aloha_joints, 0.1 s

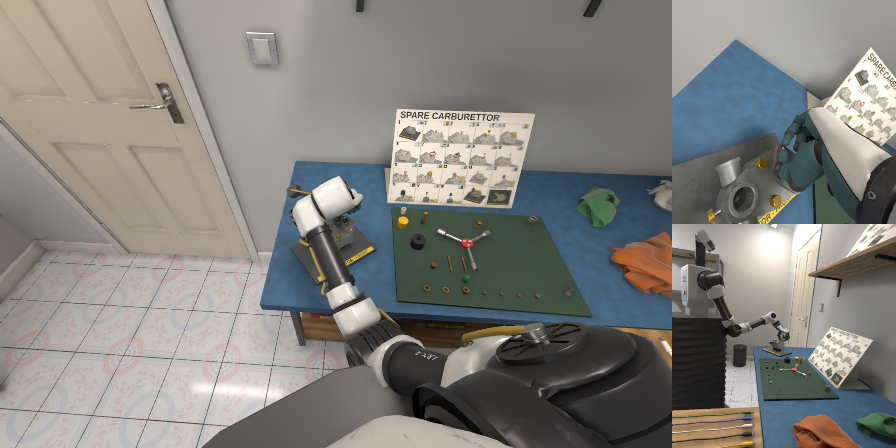R joints 22 -3 89 -29 -79 39, 543 -281 98, 4 -3 -100, 76 -65 5, 0, tips 18 35 106, 19 57 108, 6 43 70, -10 41 62, -21 40 56. Torso joints 395. Base. Head -26 49. Camera 68 -37 694, 58 -28 -76, -43 -90 0
[0.376, -0.058, 1.555, -0.499, -1.370, 0.679, 0.00, 0.018, 0.035, 0.106, 0.019, 0.057, 0.108, 0.006, 0.043, 0.070, -0.010, 0.041, 0.062, -0.021, 0.040, 0.056, 0.395, 0.000, 0.000, 0.000, -0.448, 0.851]

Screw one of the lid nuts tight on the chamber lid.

[0.421, -0.100, 1.459, -0.656, -1.442, 0.919, 0.00, 0.019, 0.042, 0.103, 0.020, 0.049, 0.104, 0.006, 0.043, 0.069, -0.010, 0.041, 0.062, -0.021, 0.040, 0.056, 0.395, 0.000, 0.000, 0.000, -0.446, 0.851]
